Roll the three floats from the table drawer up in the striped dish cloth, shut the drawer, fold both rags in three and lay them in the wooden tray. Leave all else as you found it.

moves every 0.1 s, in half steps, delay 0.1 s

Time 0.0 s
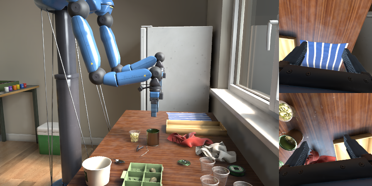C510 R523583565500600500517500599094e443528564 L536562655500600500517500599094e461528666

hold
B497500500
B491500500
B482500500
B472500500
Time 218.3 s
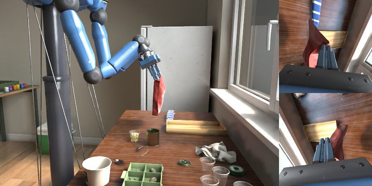C510 R526533570543590492411543515002e441524545 L534533620544590493588456485002e445528636

hold
hold
hold
hold
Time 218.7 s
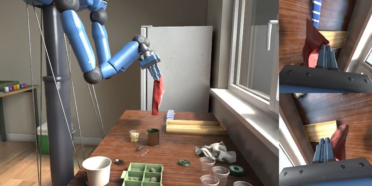C510 R526533570543590492411543515002e441524545 L534533620544590493588456485002e445528636

hold
hold
hold
hold
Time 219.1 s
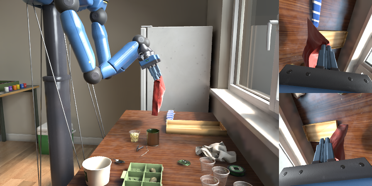C510 R526533570543590492411543515002e441524545 L534533620544590493588456485002e445528636

hold
hold
hold
hold
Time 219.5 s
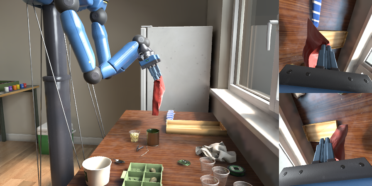C510 R526533570543590492411543515002e441524545 L534533620544590493588456485002e445528636

hold
hold
hold
hold
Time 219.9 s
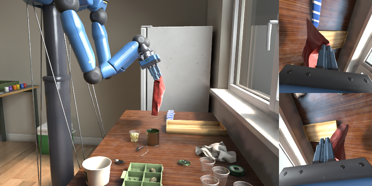C510 R526533570543590492411543515002e441524545 L534533620544590493588456485002e445528636

hold
hold
hold
hold
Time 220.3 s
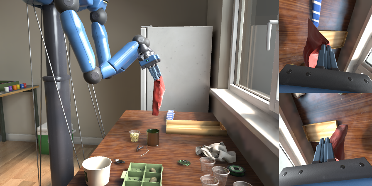C510 R526533570543590492411543515002e441524545 L534533620544590493588456485002e445528636

hold
hold
hold
hold
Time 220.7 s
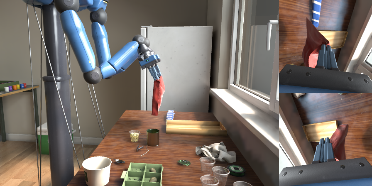C510 R526533570543590492411543515002e441524545 L534533620544590493588456485002e445528636

hold
hold
hold
hold
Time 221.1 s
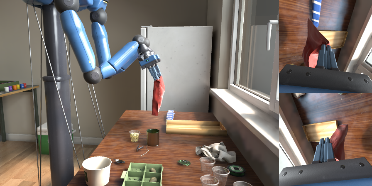C510 R526533570543590492411543515002e441524545 L534533620544590493588456485002e445528636

hold
hold
R504506498 L503506501
R507514497 L508514503
R509520496 L512520503499500503500
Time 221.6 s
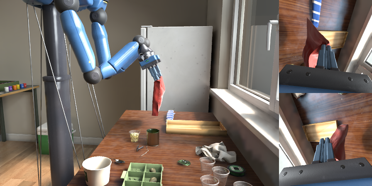C510 R526534570543590492411543515002e441524545 L535534621544590493588456485002e445528636

R511526495499500503500 L513526505
R511534495500500504500 L513532505502500504500
R509538496502500504500 L510538507502500504500
R505544496502500505500 L507544506500500504500
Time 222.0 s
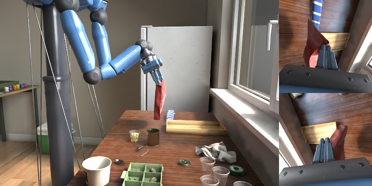C510 R529541569541591492410541515002e440524544 L538541622541591493589458484002e445528637

R500548496501500506500 L501548506501500506500
R491550500501500508500 L492548506501500508500
R479550503502498510500 L481550506502500510500
R463548505503498512500 L466548506503500512500
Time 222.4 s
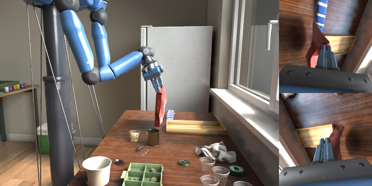C510 R528552569535593494408536516002e439525543 L537552623536593494592463484002e443528637

R453544508501500513500 L453546508503500512500
R449542509501500513500 L449542507503500512500
R449540509503500512500 L449540507501500513500
R449538507503500512500 L449538509500500511500
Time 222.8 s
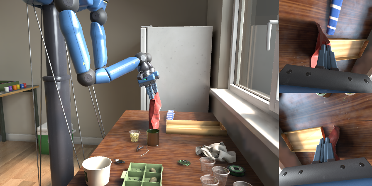C510 R516563570526597495405526516002e431527540 L526563625526596496595474483002e434529638

R449536509503500512500 L449536509502500510500
R448534510500500511500 L449534507503500512500
R447534508500500511500 L447534508501500513500
R447534508503500512500 L448536510501500513500
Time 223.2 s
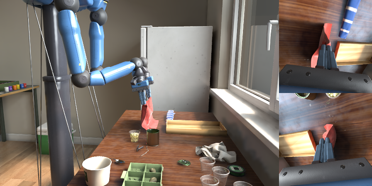C510 R506570572518598496403519516002e427528538 L516570627519598497597481483002e428529639

R448536510503500512500 L448536510503500512500
R449538509503500512500 L449536507503500512500
R451538508501500513500 L449536507501500513500
R449538507502500514500 L449538509501500513500
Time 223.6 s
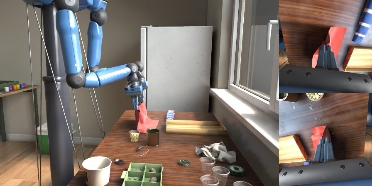C510 R495579574510600498402510517002e421528535 L504578629510599499598490483002e420528640

R449536507504500514500 L449538509503500512500
R451538508503500512500 L449538509503500512500
R451538508503500512500 L451538508503500512500
R451538508503500512500 L451540508501500513500
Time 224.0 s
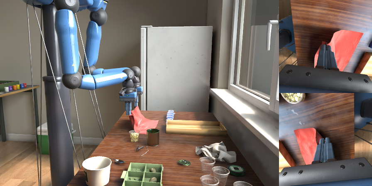C510 R482588576499600500401499517002e416529533 L491588631500600501598500483002e413526641

R451538508500500511500 L453538508500500511500
R455538507502500510500 L455538507502500510500
R458536508502500510500 L457536506501500508500
R463532505501498508500 L461532506501500508500
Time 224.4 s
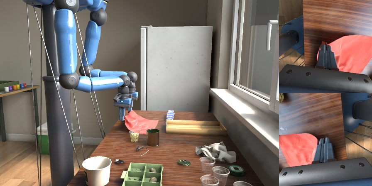C510 R472597578491600501402491517002e413529531 L481597633492600502598508483002e408525642

R467528506501500506500 L467528506501500506500
R473522503502500505500 L474522505502500505500
R479518503502500504500 L477518503502500504500
R484514503 L484514503501500502500
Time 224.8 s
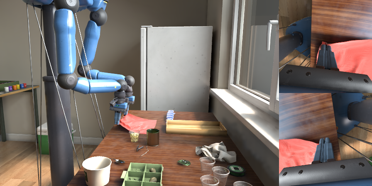C510 R466602579487599502402487517002e412529529 L475602634488599503598512483002e405524642

R488510503501500502500 L490510502499500503500
L494506501
R498502501
hold
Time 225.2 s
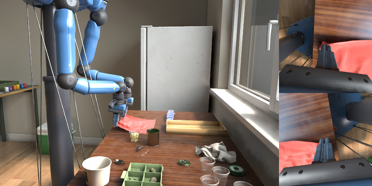C510 R464604580487599502402486517002e411529529 L473604634487599502598513483002e405524642

hold
R507492497 L509492500501500497500
R517484495498500496500 L520482500500500496500
R529474492498500495500 L530474500499500494500
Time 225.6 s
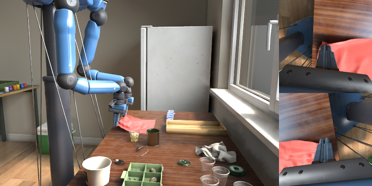C510 R465603579487599502402487517002e411529529 L475603634488599503598512483002e405524642

R539466489499500492500 L541468499499500492500
R545464489498500490500 L548464499499500492500
R550466489497500488500 L549464498498500490500
R552466488497500488500 L552466499498500490500
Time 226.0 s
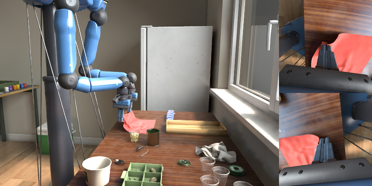C510 R474596577494600501402494517002e413529530 L484595634494600501598506483002e408525641

R551468486498500490500 L552468499498500490500
R551468486498500490500 L553470496499500487500
R552470488499500487500 L553470496499500487500
R552472488499500487500 L553472496498500490500
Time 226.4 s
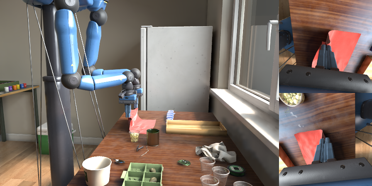C510 R486588574502600499401502517002e416529533 L496588633503600500598497483002e414526640

R550476489498500490500 L549476498498500490500
R540482491499500492500 L540482497499500492500
R525488493498500495500 L527488497499500494500
R512492497498500496500 L513494499
